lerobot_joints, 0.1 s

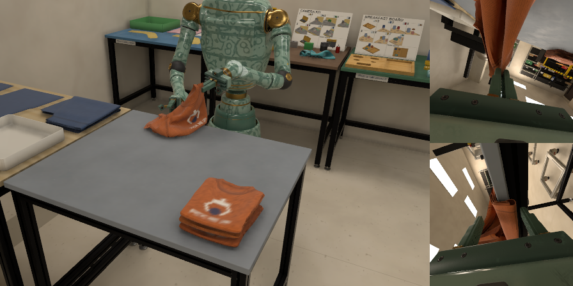R joints 31 10 -44 69 -89 -27 37, 648 -68 0, 96 26 1, 1 1 -100, 74. L joints 43 21 -38 98 7 -46 -120, 681 114 168, 95 -26 -17, 24 96 -13, 4. Torso joints 281. Base. Camera 2030 778 686, -81 -36 -45, -42 91 3
{"right_j1.pos": 31.2, "right_j2.pos": 10.1, "right_j3.pos": -43.7, "right_j4.pos": 69.2, "right_j5.pos": -88.6, "right_j6.pos": -26.7, "right_j7.pos": 36.6, "right_grip.pos": 68, "left_j1.pos": 43.0, "left_j2.pos": 21.3, "left_j3.pos": -38.1, "left_j4.pos": 98.2, "left_j5.pos": 6.9, "left_j6.pos": -46.5, "left_j7.pos": -119.7, "left_grip.pos": 3, "t1.pos": 281.0, "forward.pos": 0.0, "left.pos": 0.0, "turn_left.pos": 0.0}

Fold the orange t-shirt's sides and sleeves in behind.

{"right_j1.pos": 31.5, "right_j2.pos": 9.9, "right_j3.pos": -43.5, "right_j4.pos": 68.9, "right_j5.pos": -88.3, "right_j6.pos": -26.3, "right_j7.pos": 36.1, "right_grip.pos": 68, "left_j1.pos": 43.0, "left_j2.pos": 21.3, "left_j3.pos": -38.1, "left_j4.pos": 98.2, "left_j5.pos": 6.9, "left_j6.pos": -46.4, "left_j7.pos": -119.7, "left_grip.pos": 0, "t1.pos": 281.0, "forward.pos": 0.1, "left.pos": 0.0, "turn_left.pos": 0.0}
